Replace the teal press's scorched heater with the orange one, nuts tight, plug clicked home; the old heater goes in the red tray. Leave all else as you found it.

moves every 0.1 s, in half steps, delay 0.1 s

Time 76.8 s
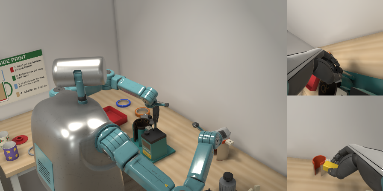C528 R570734574487576564591483538019t515529624i521563625m504563625e521727473 L503753652500600500492500400020t515471624i524437625m506437626e440699667

hold
L500494500t501489498i499505499m500506498
L500498500500498500500t500497499i500501499m500502499e503492499
L500502500500508500500t500501500i500499500m500499500e498482504
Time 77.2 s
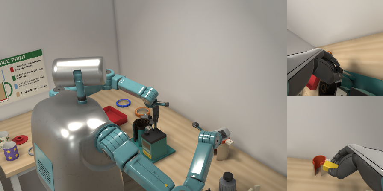C528 R570734574488576564591483538019t515529624i521563625m504563625e521727473 L503753652500600500492500400021t515472625i524437625m506437626e440698667

L500504500500552500500t500501500i500498500m500499500e466472527
L500504500500598500500t500501500i500498500m500498500
L498502499500622500500t500502500i500497500m500498500
L497502501500624500500t500503499i500496500m500496499
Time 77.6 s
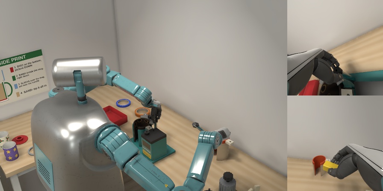C528 R570734574488576564591483538019t515529624i521563625m504563625e521727473 L503753652500600500449500414025t515475625i525435625m506434626e434694672

L498502499500620500500
L498502499500616500500t500501500m500497500
L498502499498604499500e449490517
L499502502498590499500i499499500
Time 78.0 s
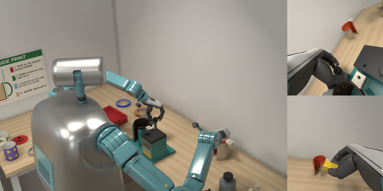C528 R570734574487576564591483538019t515529624i521563625m504563625e521727473 L503753652500600501402500481031t515477624i525431625m506431625e416694680

L502500501498582499500
L502500501498580499500
L502500501500578500500e511532496
L500500500500578500500e524556491
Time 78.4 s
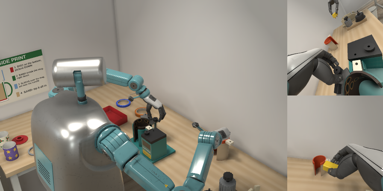C528 R570734574488576564591483538019t515529624i521563625m504563625e521727473 L503753652500600500408500539032t515477624i524430625m506430625e413693681

L500502500500590500500e544564480
L498504499500606500500
L499500497501592498500t500495500i500504500m500505500
L501500498501550498500
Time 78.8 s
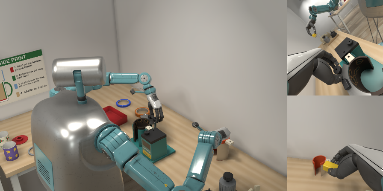C528 R570734574488576564591483538019t515529624i521563625m504563625e521727473 L503753652500600499451501587031t515476624i524430625m506430625e422704677

Lt500495500i500504500m500505500
Lt500501500i500504500m500505500
L500500500502474501500t500501500i500504500m500505500
L500500500502432501500t500496499i500501500m500502499
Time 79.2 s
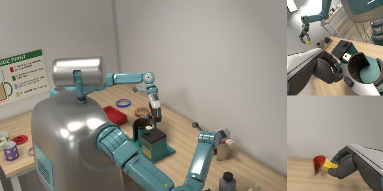C528 R570734574488576564591483538019t515529624i521563625m504563625e521727473 L503753652501600500461500592024t515474625i524435625m506436626e427705675

L499500502500402500500t501488497i500502499m500502498
L499500502498402499500t502483495i499504498m500505497e436474526
L500500500498408499500t502484496i499507498m500507497
L501498498498412499500e472482509
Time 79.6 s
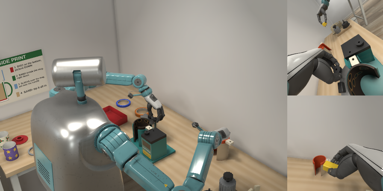C528 R570734574488576564591483538019t515529624i521563625m504563625e521727473 L503754653500600501414499551020t515471624i524435625m506436625e415702680

L501498498498412499500
L500500500498412499500t503485496
L501500498500404500500m500507497
L501500498500394500500
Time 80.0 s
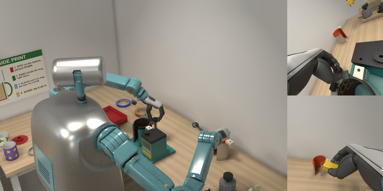C528 R570734574488576564591483538019t515529624i521563625m504563625e521727473 L503753652500600500400500491020t514471624i524436625m506436625e412700681

L503498499500384500500
L503496499500378500500
L503492499502376501500e601512448
L503490499502374501500e602486442
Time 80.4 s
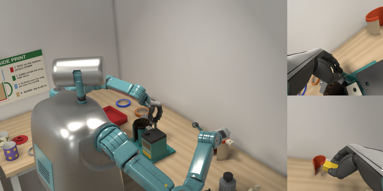C528 R570734574488576564591483538019t515529624i521563625m504563625e521727473 L503753652500600499439499421020t514471624i524436625m506437625e424703676

L503490499502396501500e583464449
L500494500502442501500e546470470
hold
hold
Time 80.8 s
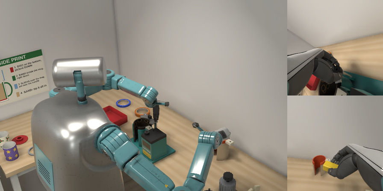C528 R570734574488576564591483538019t515529624i521563625m504563625e521727473 L503752652501600500493500400020t516471624i524436625m506437625e440699667

hold
L500484491499502502500e503480499
L496470479500506500500e506460496
L492474448500514500500e514446489
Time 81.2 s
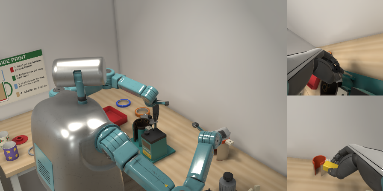C528 R570734574488576564591483538019t515529624i521563625m504563625e521727473 L503749650501600500491500400020t516471624i524436625m506437625e441695667

L487490420500520500500e523440477
L485498404500524500500e530440467
L484500403499526502500e531460465
L484500408499524502500e530484467
